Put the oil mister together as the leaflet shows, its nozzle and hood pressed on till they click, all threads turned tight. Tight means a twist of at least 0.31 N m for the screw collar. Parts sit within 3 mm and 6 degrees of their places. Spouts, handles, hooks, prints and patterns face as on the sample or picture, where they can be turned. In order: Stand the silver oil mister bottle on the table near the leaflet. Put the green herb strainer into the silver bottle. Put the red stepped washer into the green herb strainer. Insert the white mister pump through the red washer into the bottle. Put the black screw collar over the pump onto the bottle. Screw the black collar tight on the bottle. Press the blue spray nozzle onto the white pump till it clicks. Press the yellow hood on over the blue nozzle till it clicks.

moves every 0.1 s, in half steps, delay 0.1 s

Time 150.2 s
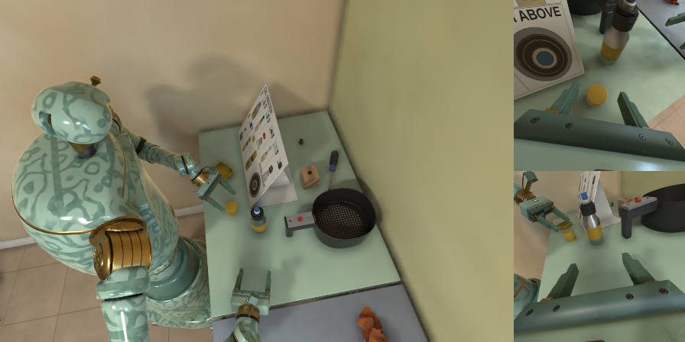C555 R481750323510531595599500489080e429691236 L455753389564569466453500412071e360731445

hold
hold
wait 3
L506512498500500500497
L513526495500500500493e512500502
L518538491e520498507
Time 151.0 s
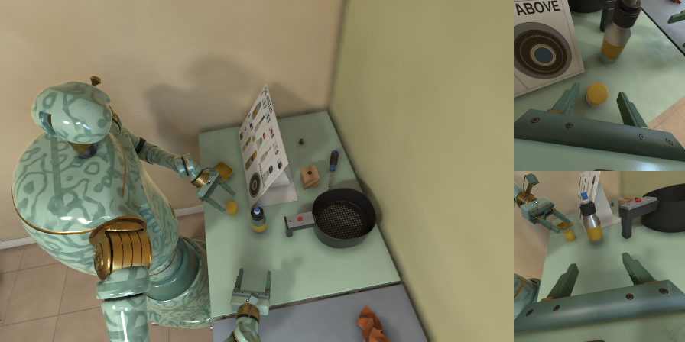C555 R481750324510531595599500489080e429691236 L455755389564569467453500412064e360731445

L520546492e527496513
L513540495e517496510
L504528499e503498503
L500514500e499500498
hold
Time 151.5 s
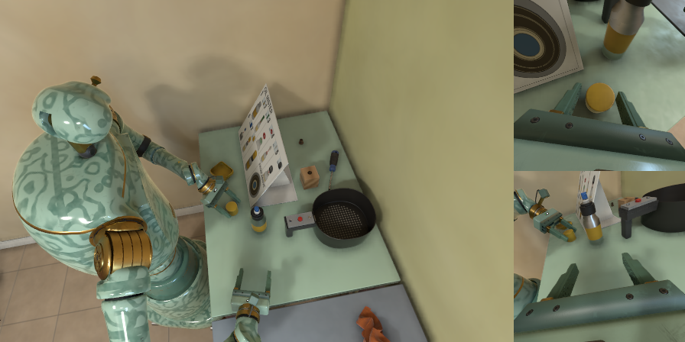C555 R481750324510531595599500489080e429691236 L459765388564569467453501412064e364730447

hold
L498498501500500500472
hold
L500500500
hold
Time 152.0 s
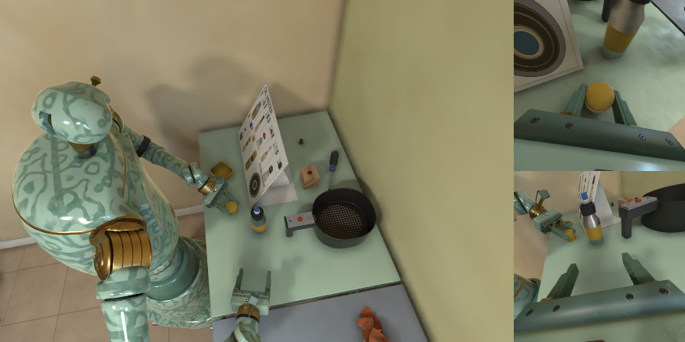C555 R481750324510531595599500489080e429691236 L459765388564569467453501412045e364730447

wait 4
L500502500
hold
hold
L500486500
L503466501
L517440504500496500500
L532422509498492501500e539502491
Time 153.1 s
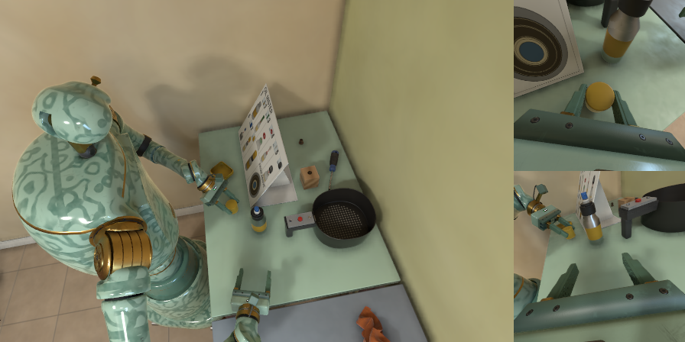C555 R481750324510531595599500489080e429691236 L459760388564570467453501411045e365730447

L547412509500490500500e558502483
L555410508500490500500e572500480
L552406496500496500500e582494478
L544406480500504500500e588486478
L538410461500508500500e592480472
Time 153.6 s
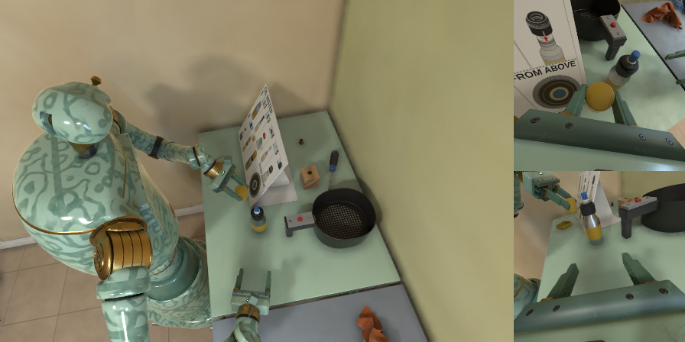C555 R481750324510531595599500489080e429691236 L473736389566569470459500409045e382730443

L538424444500510500500e590476460
L544452433500504500500e577480444
L547480430500494500500e560486433
L538494444499492498500e539492446
L526500462499494498500e520494464
